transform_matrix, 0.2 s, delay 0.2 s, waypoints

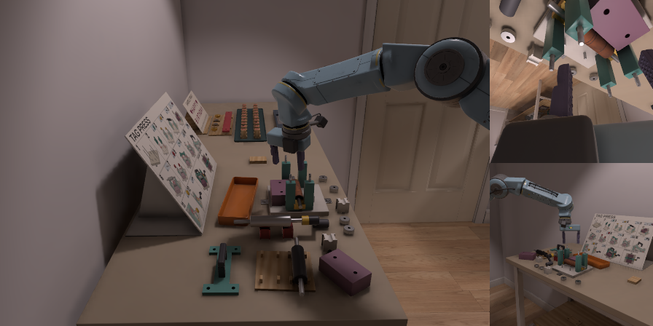R 750 19 142, 5 -17 -98, 95 32 -1, 64. Base. Camera 127 605 529, 76 -51 -41, -57 -82 -3
matrix: -0.312 0.949 0.045 0.750 0.934 0.315 -0.168 0.019 -0.174 -0.010 -0.985 0.142; gripper: 0.064
base: 0.000 0.000 0.000

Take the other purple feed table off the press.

matrix: -0.771 0.610 0.181 0.803 0.596 0.792 -0.131 -0.010 -0.223 0.007 -0.975 0.088
